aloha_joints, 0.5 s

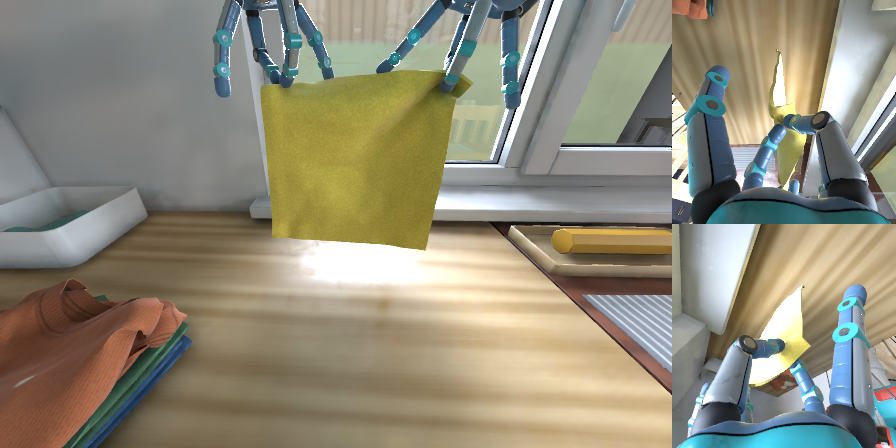R joints 94 50 -72 87 107 -84 -109, 510 -136 274, 0 22 -98, -97 23 5, 0, tips 0 -8 120, 81 0 120, 0 6 119, -81 0 120. L joints 122 35 -113 75 -43 67 89, 518 67 280, -1 -13 -99, 74 66 -10, 1, tips 0 8 120, 75 0 122, 0 -6 119, -75 0 121. Torso joints 399. Base. Head 0 30. Camera 168 0 275, 86 0 -50, 0 -100 0
[2.125, 0.606, -1.966, 1.308, -0.742, 1.176, 1.554, 0.01, 0.000, 0.008, 0.120, 0.075, 0.000, 0.122, 0.000, -0.006, 0.119, -0.075, 0.000, 0.121, 1.637, 0.872, -1.253, 1.515, 1.863, -1.468, -1.909, 0.00, 0.000, -0.008, 0.120, 0.081, 0.000, 0.120, 0.000, 0.006, 0.119, -0.081, 0.000, 0.120, 0.399, 0.000, 0.000, 0.000, 0.000, 0.524]

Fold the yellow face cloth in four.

[2.122, 0.606, -1.966, 1.309, -0.745, 1.169, 1.552, 0.00, 0.000, -0.003, 0.113, 0.075, 0.000, 0.122, 0.000, 0.010, 0.108, -0.075, 0.000, 0.122, 1.644, 0.866, -1.256, 1.509, 1.861, -1.478, -1.908, 0.00, 0.000, 0.005, 0.112, 0.085, 0.000, 0.117, 0.000, -0.012, 0.106, -0.085, 0.000, 0.117, 0.399, 0.000, 0.000, 0.000, 0.000, 0.523]
